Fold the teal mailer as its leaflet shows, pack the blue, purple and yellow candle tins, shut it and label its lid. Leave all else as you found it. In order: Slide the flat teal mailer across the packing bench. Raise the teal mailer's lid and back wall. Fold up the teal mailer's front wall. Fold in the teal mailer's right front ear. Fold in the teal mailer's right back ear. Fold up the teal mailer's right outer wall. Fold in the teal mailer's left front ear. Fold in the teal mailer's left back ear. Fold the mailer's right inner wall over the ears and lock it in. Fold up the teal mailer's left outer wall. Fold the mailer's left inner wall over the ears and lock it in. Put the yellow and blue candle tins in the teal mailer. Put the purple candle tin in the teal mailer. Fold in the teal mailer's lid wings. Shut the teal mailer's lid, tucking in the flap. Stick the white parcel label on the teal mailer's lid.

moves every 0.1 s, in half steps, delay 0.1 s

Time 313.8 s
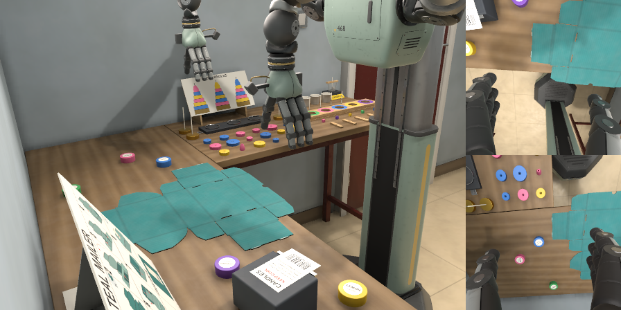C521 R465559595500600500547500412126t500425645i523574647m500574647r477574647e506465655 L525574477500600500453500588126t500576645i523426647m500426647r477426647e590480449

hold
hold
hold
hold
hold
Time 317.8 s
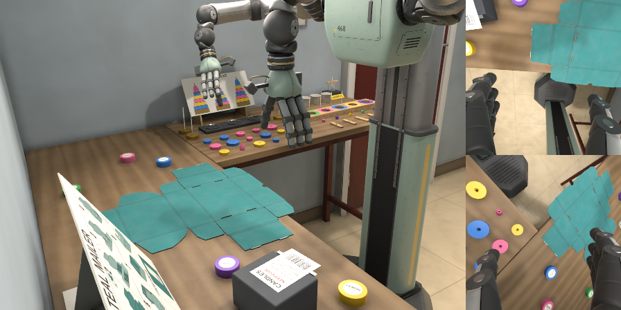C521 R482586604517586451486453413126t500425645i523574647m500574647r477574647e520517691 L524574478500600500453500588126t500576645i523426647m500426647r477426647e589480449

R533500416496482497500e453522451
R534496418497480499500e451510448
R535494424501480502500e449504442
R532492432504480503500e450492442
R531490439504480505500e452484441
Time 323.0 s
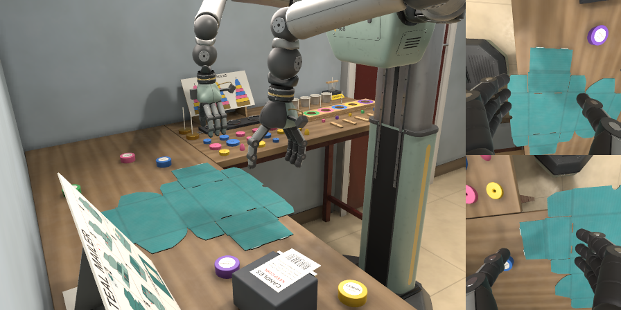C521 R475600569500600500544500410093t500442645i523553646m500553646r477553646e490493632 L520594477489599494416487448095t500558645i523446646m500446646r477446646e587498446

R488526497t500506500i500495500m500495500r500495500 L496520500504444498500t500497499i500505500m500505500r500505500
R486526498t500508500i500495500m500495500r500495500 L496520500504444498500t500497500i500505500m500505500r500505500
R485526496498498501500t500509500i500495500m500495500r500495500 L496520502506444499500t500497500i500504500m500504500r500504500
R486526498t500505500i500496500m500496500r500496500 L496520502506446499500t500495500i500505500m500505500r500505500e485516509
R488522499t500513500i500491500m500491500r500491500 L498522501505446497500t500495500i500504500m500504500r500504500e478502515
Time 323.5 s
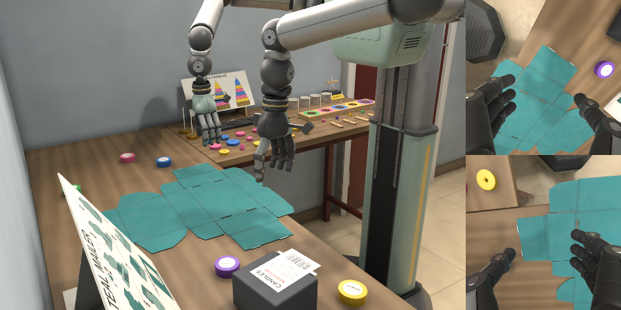C521 R471607568500600500545500411078t500451645i523547646m500547646r477547646e489497630 L518599477493600494449491415085t500554645i523452646m500452646r477452646e584503448

R493518499t500498500i500497500m500497500r500497500 L496520500504446498500t500494500i500505500m500505500r500505500e478500515
R496510500t500500499i500496500m500496500r500496500 L496520500504446500500i500504500m500504500r500504500e485510509
Rt500501499i500495500m500495500r500495500 L498522501506446499500t500494500i500505500m500505500r500505500
R502498499t500507500 L496520500506446499500t500496500i500505500m500505500r500505500
Rt500505500i500495500m500495500r500495500 L498522501504444498500t500495500i500505500m500505500r500505500
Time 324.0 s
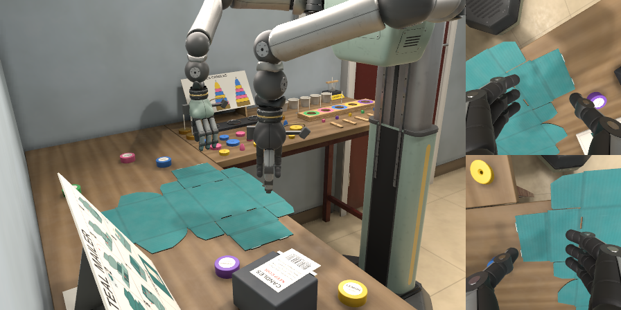C521 R469611568500600500545500411065t500456645i523538646m500538646r477538646e489499628 L516606477498600497502497400069t500547645i523460646m500460646r477460646e580507450

Rt500505500i500496500m500496500r500496500 L496520500504444498500t500495500i500504500m500504500r500504500e485518509
Rt500505500 L496518500505448497500t500495500i500504500m500504500r500504500e485504511
Rt500505500 L498512501504460498500t500495500e488506508
Rt500506500i500497500m500497500r500497500 L500506500503472501500t500495500e495506503
Rt500511498i500494499m500494499r500494499 L503506501501486502500t500495500
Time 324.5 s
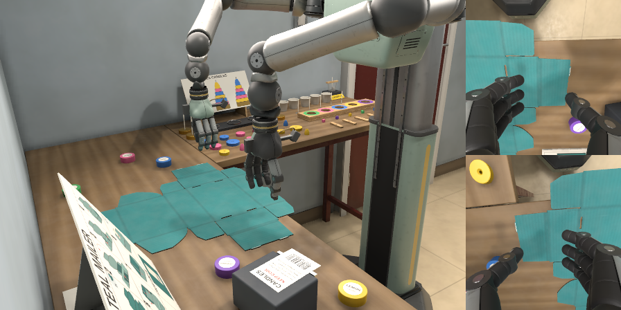C521 R469611568500600500545500411055t500462645i523535646m500535646r477535646e489500628 L515610477500600500541500409059t500541645i523464646m500464646r477464646e578509452

Rt500501500i500499500m500499500r500499500 L502500499500494500500t500494500i500503500m500503500r500503500
Ri500502500m500502500r500502500 L503500501t500489498i500507499m500507499r500507499
Lt500499500i500500501m500500501r500500501
Li500498500m500498500r500498500
hold
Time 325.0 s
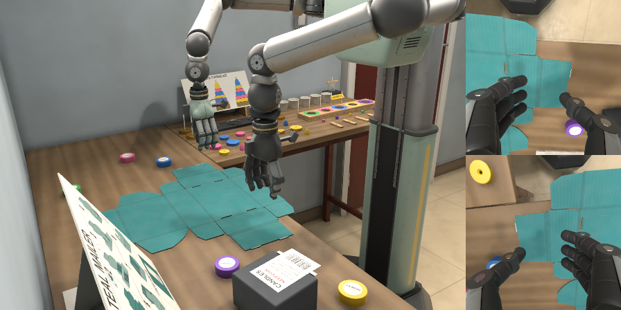C521 R469611568500600500545500411052t500464645i523534646m500534646r477534646e489499628 L515611477500600500545500411050t500534645i523467647m500467647r477467647e578509452

hold
L505496502
hold
hold
hold
R486502498498502510500 L489504490494500507500
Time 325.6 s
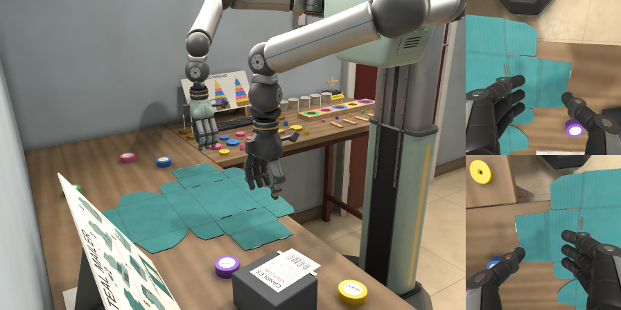C521 R469611568500600500545500411052t500464645i523534646m500534646r477534646e489499628 L515611477500600500545500411053t500536645i523465646m500465646r477465646e578509452

R470508492496502520500 L475508479487500515500
R453514489494502529500e499520503 L462514467481498525500
R438518485491502537500e499530507 L450518459475498532500
R432520483488504541500 L446520455471498533500
R431518484489504543500 L443518454471498533500
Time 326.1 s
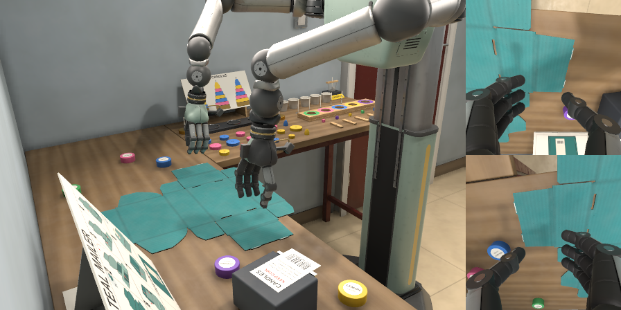C521 R459614565480598495543505410052t500464645i523534646m500534646r477534646e489503629 L507614470484598487546496412053t500536645i523465646m500465646r477465646e578511451

R432520483489502543500 L446522455471498533500
R434524482488502541500e502550499 L446526457473498532500
R448534487491502533500e502554495 L457534465481498526500
R463544493494502520500 L468542475488500517500
R479544492496500511500 L482546484492500511500
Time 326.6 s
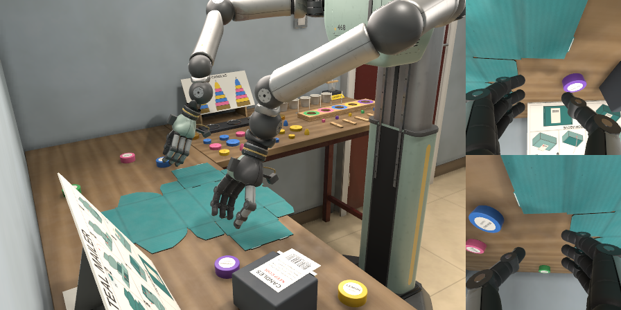C521 R440621561448584488538511408052t500464645i523534646m500534646r477534646e489513629 L491621458459584465551489414053t500536645i523465646m500465646r477465646e577518453

R489538494498500505500 L489540492e484526518
R496530497 L496530497
R500520500e504526498 L500518500
R503512501e504524503 L504512503
R503508501e503516501 L504508503
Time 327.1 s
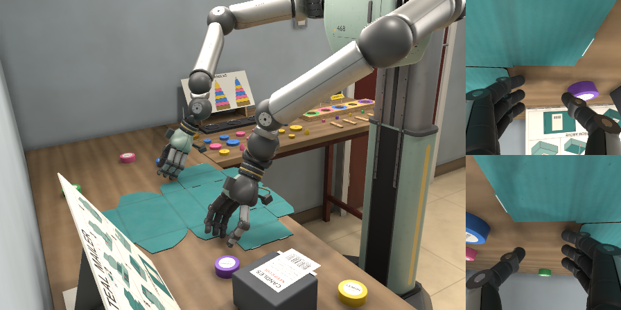C521 R436631559443581487537511408052t500464645i523534646m500534646r477534646e490522626 L488631456455581462551489415053t500536645i523466646m500465646r477465646e574524456

Ri500501501e503514501 Li500499501
hold
hold
Ri500503501 Li500497501
R504506503
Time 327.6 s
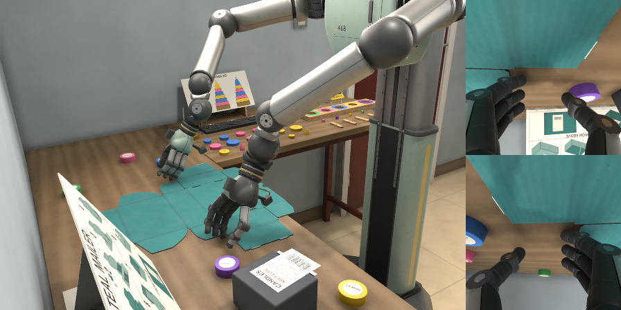C521 R436631559443581486537510408052t500464645i523533646m500534646r477534646e490523627 L488631456455581463551489415053t500536645i523467646m500465646r477465646e574524457

R508504503i500504502 L507504501i500496501
R512504501 L510504506i500496502
R522502499 L514502511i500495502
R530500497i500505501 L522500514
R540500496505498496500i500506501 L534500511502502495500
R547500498506498493500i500506501 L545502506505500491500
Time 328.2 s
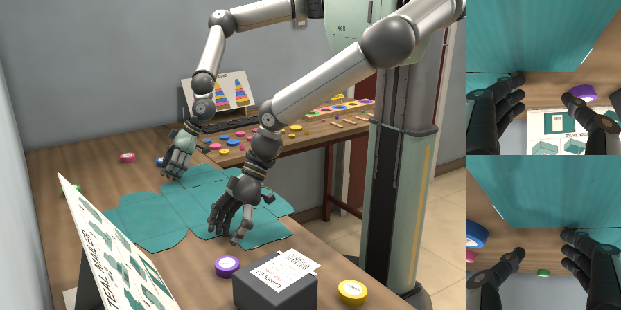C521 R440631559444581487537511408052t500464645i523533647m500534646r477534646e490523628 L490630458455581463551489415053t500536645i523465647m500465646r477465646e575524456

R554502497506500490500e499496487 L552502502504500489500i500497500
R557502500506500490500e499496483 L556502502503500488500
R557502500506500489500 L557504500505500487500
R553502499506500489500 L553504499506500489500i500499500
R542502500505500491500i500505500 L545502501505502491500
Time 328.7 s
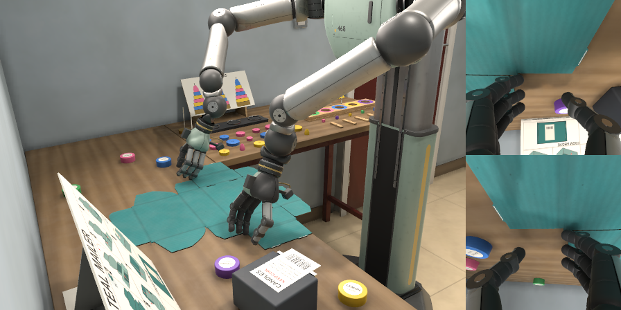C521 R454631558452587491538512408052t500464645i523535647m500534646r477534646e490522626 L504631458464587467550489414053t500536645i523463647m500465646r477465646e582522450

R533502500504498494500 L534502502503502492500e506494495
R521502501 L520502500i500501500e496494502
R510502502502500499500
hold
Ri500503500
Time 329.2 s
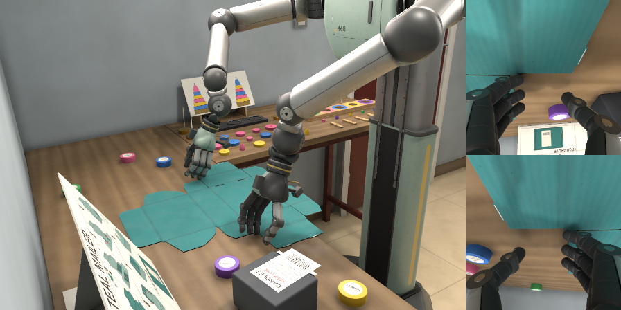C521 R458631558454588492539512409052t500464645i523536647m500534646r477534646e490523626 L508631458466589469549488414053t500536645i523464647m500465646r477465646e584520448

R503498501i500502500 L505500502t500501500m500499500r500499500
R498488501 L504488503
R493476499497500499500t500499500m500501500r500501500 L503478507499500498500t500502500i500500499m500498500r500498500
R484472494486504493500i500499500 L511474532505500496500t500504500i500498499m500497500r500497500
R475474490475510485500t500498500i500499500m500502500r500502500 L524478564509500491500t500502500i500499500m500498500r500498500
R471482485464512479500 L534488586512502488500t500505500i500496500m500496500r500496500
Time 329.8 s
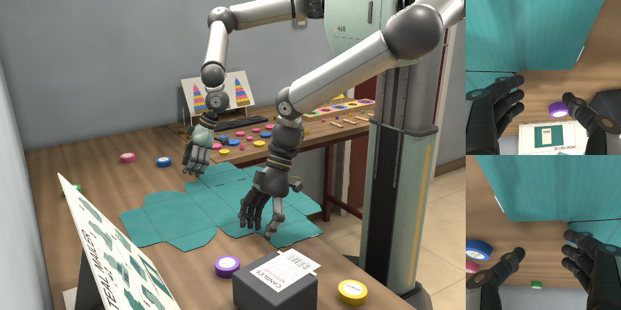C521 R456627557457589487537504407053t500464645i523537647m500535646r477535646e490520631 L510627463468590471549489414057t500538645i523463646m500463646r477463646e583518449

R469488481458514476500t500498500m500502500r500502500 L539498597514502487500t500502500i500498500m500498500r500498500
R468492480455514475500t500498500e509514547 L541502602514502487500t500505500i500495500m500496500r500496500e471506523
R469490477453514476500t500498500i500501500m500502500r500502500e510518535 L541500600514502487500t500501500i500499500m500499500r500499500e465504525
R469492477454514477500t500498500 L541500600513502485500t500504500i500496500m500496500r500496500
R469492477456514477500 L543500601516502486500t500502500i500499500m500498500r500498500
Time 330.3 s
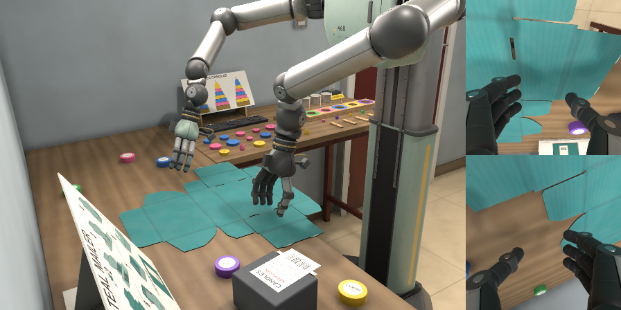C521 R447624550473586456521461410058t500461645i523537647m500537646r477537646e492524644 L521627489479596483546494412064t500542645i523459646m500460646r477460646e576520454

R471492476455514475500t500498500i500502500m500502500r500502500 L542502599516502486500t500505500i500495500m500495500r500495500
R471492476453514476500 L541502600516502486500t500501500i500499500m500499500r500499500
R472494478456514477500t500497500i500503500m500503500r500503500 L536504600513500485500t500504500i500496500m500496500r500496500
R474496477458514478500t500498500i500501500m500501500r500501500 L531510603511500486500t500502500i500499500m500499500r500499500e456520552
R479504474467512482500t500498500i500502500m500502500r500502500 L521516601509500487500t500505500i500496500m500495500r500495500
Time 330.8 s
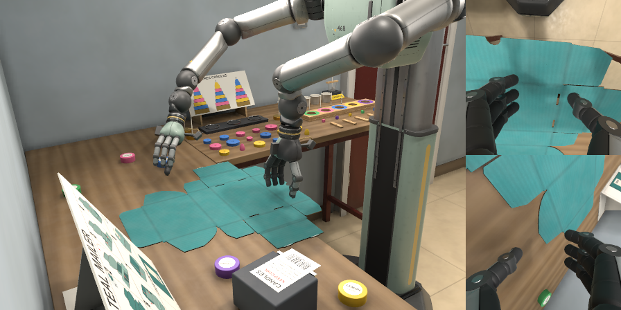C521 R439622543483567427497426433063t500459645i523540647m500539646r477540646e496535645 L532628517492600495545499411073t500546645i523456646m500456646r477456646e567525464

R486514476478508491500 L516518590507500488500t500501500i500499500m500499500r500499500
R494520478489504496500 L510522564t500504500i500496500m500496500r500496500
R500518482 L506524532503500496500t500507500i500493500m500494500r500494500
R501508488 L505524511t500508500i500492500m500493500r500493500
L504522503
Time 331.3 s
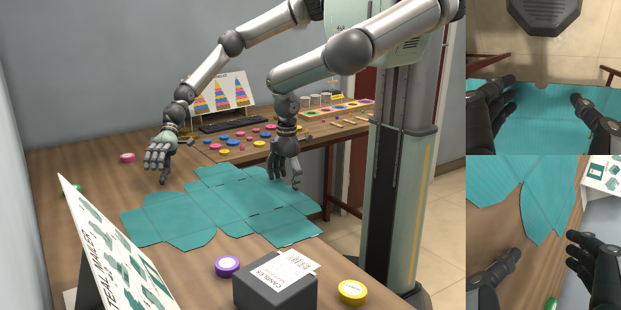C521 R436626538484557420489418444065t500458645i523541647m500541646r477541646e497542639 L534634534500600500545500411084t500551645i523450647m500450646r477450646e561532474

R504498500500500500500 L502520499m500497500r500496500
L502516499i500499500
R503498501 Lr500497500
hold
hold
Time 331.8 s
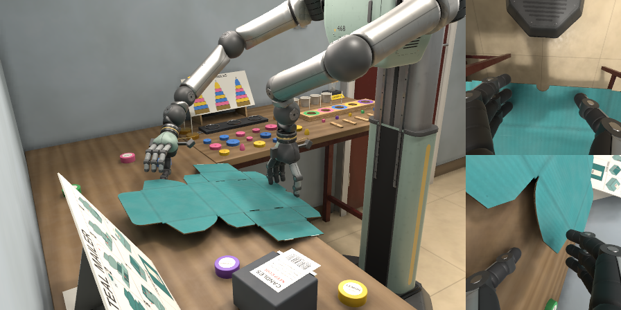C521 R436626538484557420489418444065t500458645i523541647m500541646r477541646e497542639 L534638535500600500545500411092t500555645i523446647m500446646r477446646e562534475

hold
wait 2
L501500497
hold
hold
Lr500500501
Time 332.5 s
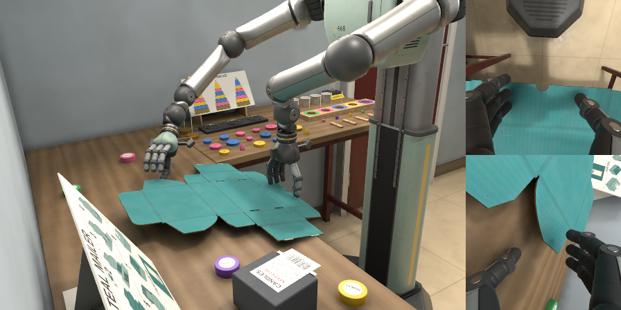C521 R436626538484557420489418444065t500458645i523541647m500541646r477541646e497542639 L534638534500600500545500410092t500556645i523446647m500446646r477445646e562534475

hold
R503498496i500499500
R504498485
R505498469t500501500m500499500r500499500
R506498453t500504500i500498500m500498500r500498500
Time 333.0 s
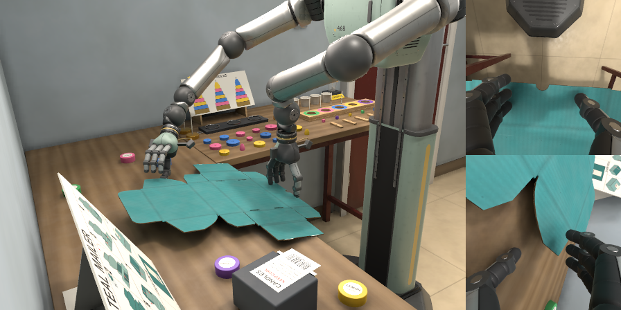C521 R436626535484557420489418444065t500458645i523540647m500541646r477541646e497543637 L534638535500600500545500411092t500556645i523446647m500446646r477445647e562534475

R507498444t500502500 Lr500500499
R507498439t500503500 Lr500501499
R508496441t500507499i500496499m500496500r500496500
R509494454t500502500i500497500m500497500r500497500e498500454 L504496498499500503500
R508494470t500505500i500497500m500497500r500497500 L503490496498500505500
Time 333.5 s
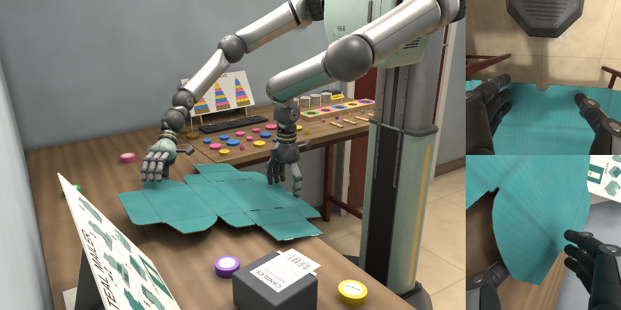C521 R437626521484557419489418444057t500463644i523537646m500538646r477538646e497545627 L534638534499600500545500410092t500556645i523446647m500446646r477445646e562534475

R506492484t500511499i500494500m500494500r500494500 L501478497496500511500
R506492495t500517496i500491499m500491499r500491499 L498466492493500519500
Rt500498500i500499500m500499500r500499500 L491466471489496527500
Rt500491502 L483472444488492535500e519476465
Rt500487503i500504501 L473480420487490539500e532478452
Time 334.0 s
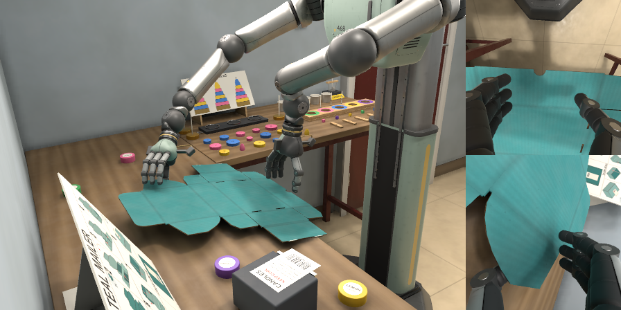C521 R438625518484557420489418444046t500469644i523532646m500532646r477532646e497544624 L531631528479597492547503412092t500556645i523446647m500446646r477446646e564529469

Rt500491501 L467484403486486542500e543486446
Rt500494500 L465486397486486544500e552492442
L466488399486486544500e554492446
L470492408486486540500e544488457
Rt500501500 L474500417486488535500
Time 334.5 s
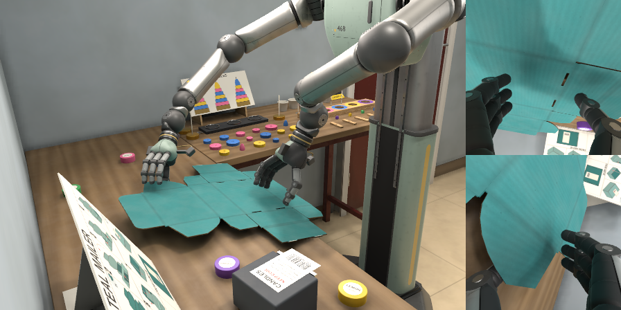C521 R438625518484557420489418444057t500459645i523534647m500534646r477534646e497544624 L521628501446581476555512417092t500556645i523446647m500446646r477446646e577526455

L484514448491492524500e514492487
Rt500503500 L493528477496498511500e506510499
Rt500503500 L498530496e502518504
Rt500503500 L501524502e502516504
Rt500503500 L503520501500500500500e502516504
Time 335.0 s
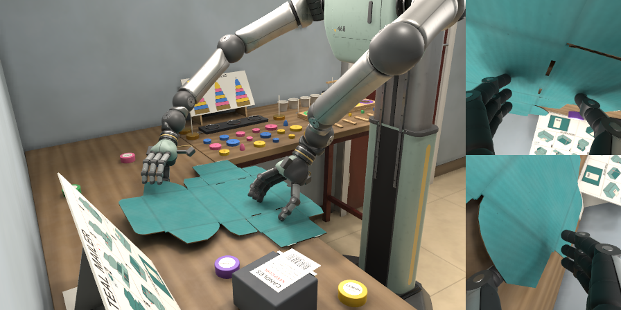C521 R438625518484557420489418444055t500461645i523534647m500534646r477534646e497544624 L518632494438573470556515419093t500556645i523446646m500446646r477446646e579527453

Rt500503500 L504522503e500516504
Rt500503500 L504522503502500499500e499512503
Rt500503500
R499498498t500503500
Rt500503499
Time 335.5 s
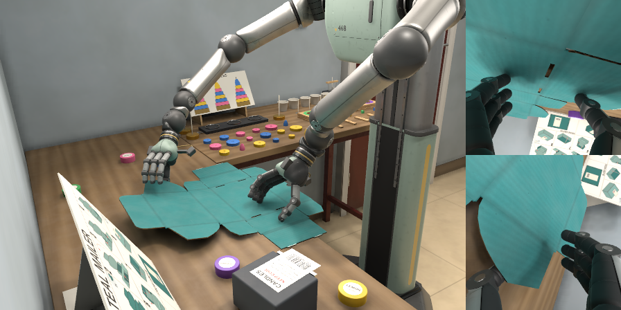C521 R438625518484557419489418444053t500463645i523534647m500534646r477534646e497544623 L518633494438572469557513419092t500556644i523445646m500446646r477446646e581529453

R501494497501498502500
R505488497501494506500 Lt500500501
R511478495503488512500 Li500501501
R518466491504480518500
R523456492504476522500
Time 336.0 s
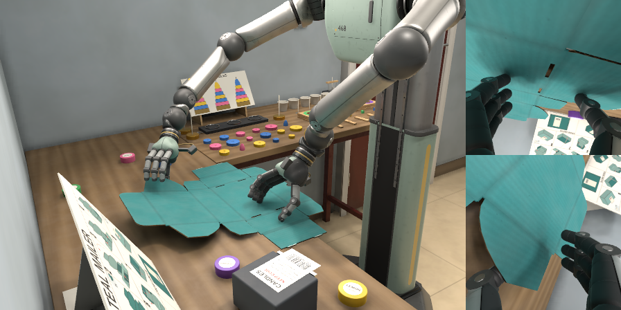C521 R440621517486557419501418443052t500464645i523534647m500534646r477534646e495541625 L518633494438572469557514419092t500556645i523446646m500446646r477446646e581530453

R526454494505474524500
R528454498505474524500
R530456503503474525500
R533458509503474525500 Li500500502
R534462511504476527500t500503501e490460527
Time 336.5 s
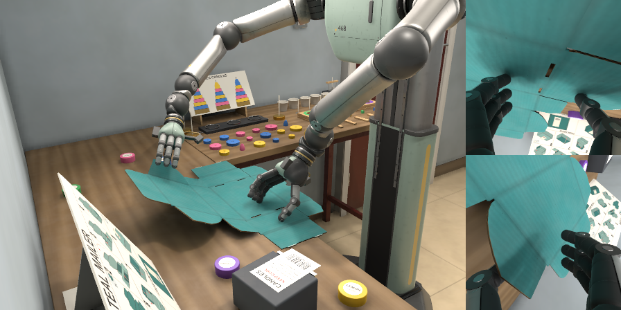C521 R448610518492557418533424444053t500463645i523534647m500534646r477534646e493532633 L518633493438572469557514419093t500556645i523446646m500446646r477446646e581529453

R535464512504476527500
R538466515503476525500
R541466516501474526500
R542470520502476528500 Lt500500501
R543474522502476528500t500504499
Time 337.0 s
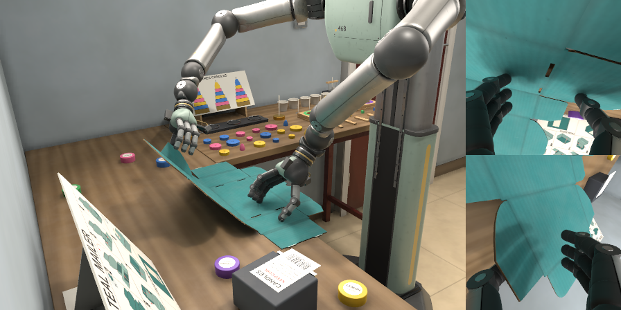C521 R457602522495557418560436452053t500463646i523534647m500534646r477534646e492525640 L518632493438572469557514419092t500556645i523446647m500446646r477446646e581529453

R546476523502476528500
R546478523502478528500t500504499 Li500499500
R549482524502478528500t500504499e506476532
R550488527502478528500e507476534
R553490528500478529500e509484533
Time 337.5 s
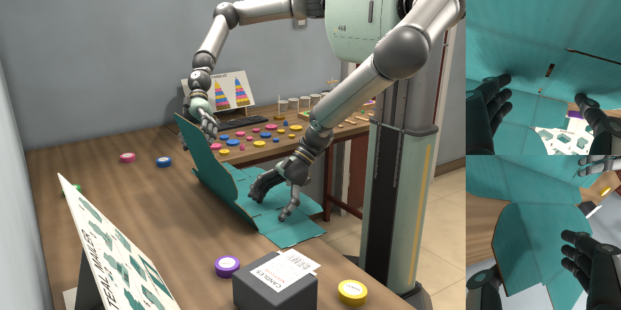C521 R470596530497557418585458468052t500464645i523534647m500534646r477534646e493517652 L518633494438572469557514419093t500556645i523446647m500446646r477446646e581530453

R553494528500480529500 Li500499500
R551498529501480530500
R552506531503478530500
R552510531503478530500t500502500
R552512531501480530500
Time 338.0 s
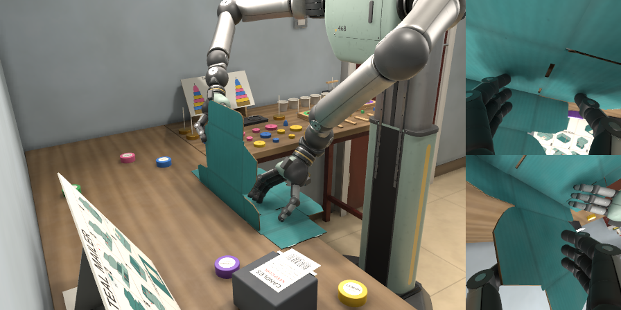C521 R484596538497557418598485486051t500465645i523534647m500534646r477534646e497515661 L518633494438572468557513419092t500556645i523446647m500446646r477446646e581530453

R550516532500480529500e513500527
R548520531500478529500t500501500e515508526
R547524529501478530500e518520529
R545528530501480530500e519524526 Lt500501500
R542532529503480530500e514516520
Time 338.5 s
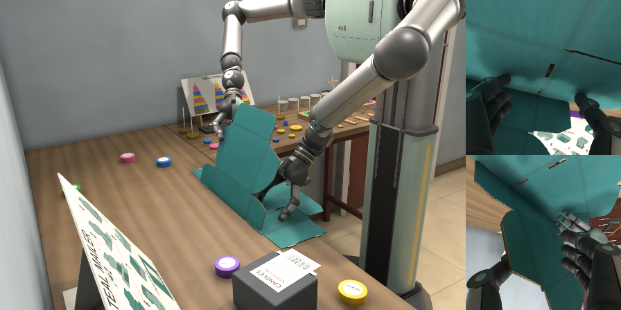C521 R496601546497557418599510504051t500465645i523534647m500534646r477534646e501517668 L518633493438572468557513419092t500556645i523446647m500446646r477446646e581530453

R539532526502480528500e513516518
R532528520499482522500t500501499e515522517
R522522514501488515500e510516513
R512512507500494509500e506508508
Rt500501500
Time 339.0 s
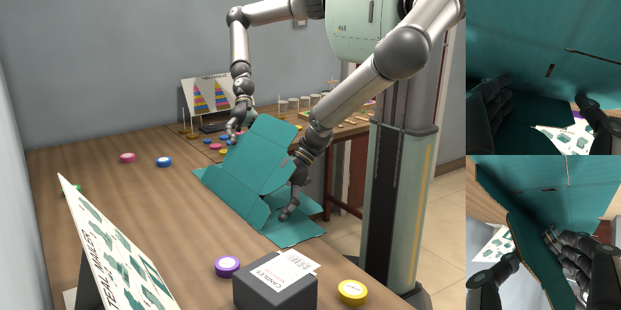C521 R504609552498557418593531519052t500464644i523534647m500534646r477534646e505523673 L518633494438572469557513419092t500556645i523446646m500446646r477446646e581530453

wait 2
Rt500501500
hold
R500500496
R497502495
Rt500500501
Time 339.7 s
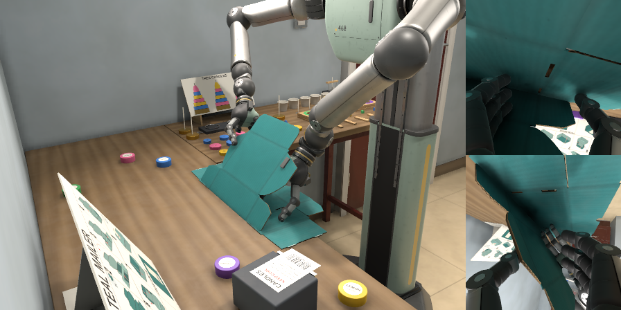C521 R504609552498557418593531519052t500464645i523534647m500534646r477534646e505523673 L518633494438572469557513419092t500556645i523446646m500446646r477446646e581530453

hold
hold
R490488489500506491500t500501500
R477476480500512482500
R463466469501520473500
R453462462501524464500t500501499
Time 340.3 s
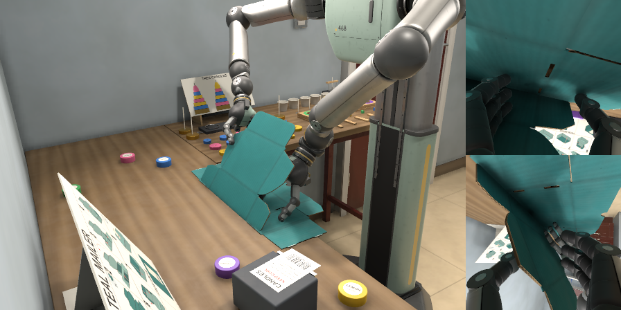C521 R501606550497557418596525514052t500464645i523534647m500534646r477534646e504522672 L518633494438572469557513419092t500556645i523446646m500446646r477446646e581530453

R445464458499526461500
R442468457499528461500
R439474456499528461500
R438478456499528461500e478494457
R438486456499528461500e478498453
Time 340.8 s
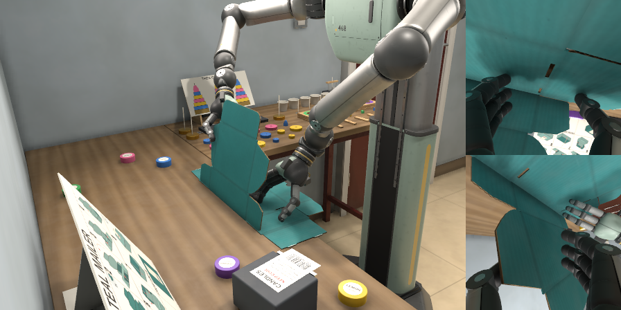C521 R485597538498557418598486488052t500464645i523534647m500534646r477534646e498520662 L518633494438572469557513419092t500556645i523446646m500446646r477446646e581530453

R436494457500528462500e481504454
R437502459500526462500t500499500e482508453
R437508461498526463500
R447510467499522470500
R462510476500518476500
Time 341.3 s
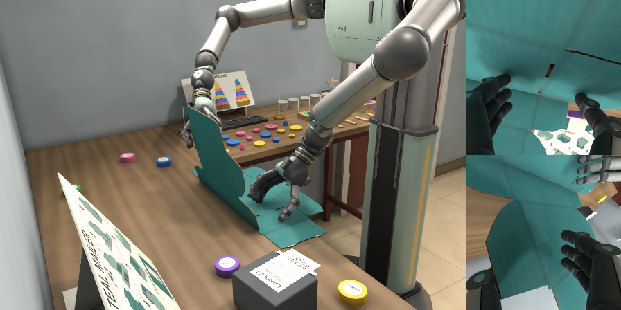C521 R467597528498557418582453465052t500464644i523534647m500534646r477534646e494522650 L518633494438572469557513419092t500556645i523446646m500446646r477446646e581530453

R480504485500510487500
R495502494t500500501
hold
hold
R485506505500506496500
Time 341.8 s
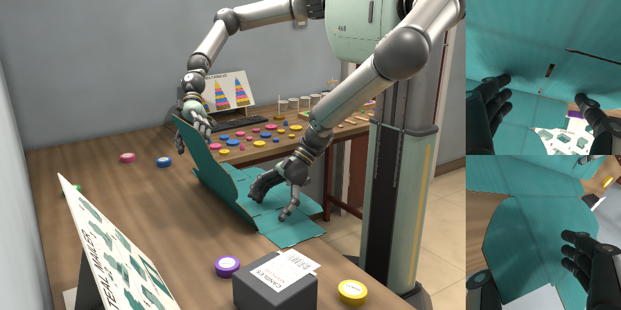C521 R464598526498557418575447461053t500463645i523534647m500534646r477534646e493523648 L518633494438572469557513419092t500556645i523446646m500446646r477446646e581530453

R467510515499510489500
R458508542500506491500
R455502568i500501500m500501501r500501501
R463498581503494505500
R479498583507486514500t500499500i500502500m500502500r500502500e510472540 Lt500501500
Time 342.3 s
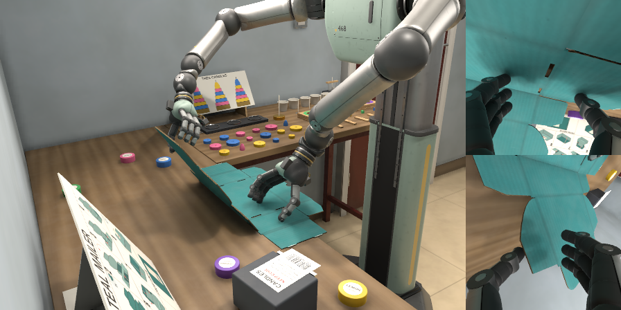C521 R453599539498558418572444459053t500464645i523534647m500535647r477535647e495523654 L518633493438572469557513419092t500556645i523446646m500446646r477446646e581530453

R502500574512474525500t500498500i500502500m500502500r500502500
R519498564516464534500m500501500r500501500
R528500560519460540500t500496500i500503500m500503500r500503500 L505518502505502497500
R527500558519460540500t500499500i500501500m500501500r500501500 L504512503506502493500t500502500i500498501m500498500r500499500
R530500559519460540500t500496500i500504500m500504500r500504500 L505494506507500486500t500504500i500496500m500497500r500497500
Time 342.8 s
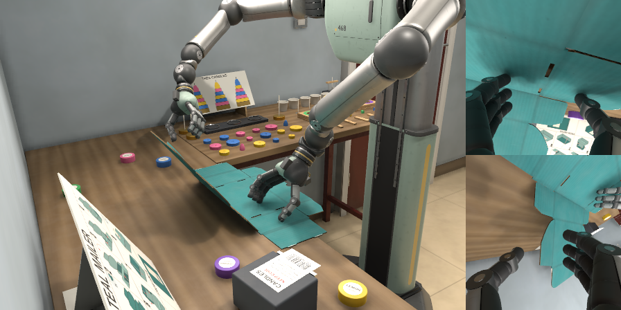C521 R457599558502569427595475479058t500461645i523537647m500537647r477537647e498513664 L518633493440574470557513419093t500556645i523446647m500446647r477446646e582530452

R534500557518460538500t500499500i500502500m500501500r500501500 L503478507509502478500t500503500i500497500m500499500r500499500
R554504543520462537500t500496500i500504500m500503500r500503500 L495472504510504473500t500505500i500495500m500496500r500496500
R574510525520466537500i500502500e509478518 L490478502511506471500t500501500i500499500m500499500r500499500
R596518506520472537500e504486509 L488492503512506470500t500503500i500497500m500496500r500496500
R608522494519474535500 L483498501514508469500t500501500i500501500m500499500r500499500
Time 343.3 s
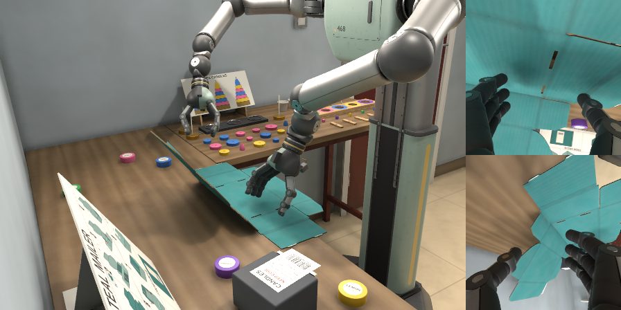C521 R473602568497581441599511510065t500458645i523540647m500540647r477540647e502507671 L516629495458589479556507418100t500560645i523441647m500442647r477442646e582530452

R615524486519474535500e493512490 L481500502515510466500t500504500i500497500m500496500r500496500
R615526486521476534500e484520475 L483502501513508467500t500501500i500499500m500499500r500499500
R616528488521476536500 L479500503513508467500t500504500i500496500m500496500r500496500
R613528487519476535500 L482500504514510469500t500501500i500499500m500499500r500499500
R604536477516484530500 L485504505513508472500t500504500i500496500m500496500r500496500
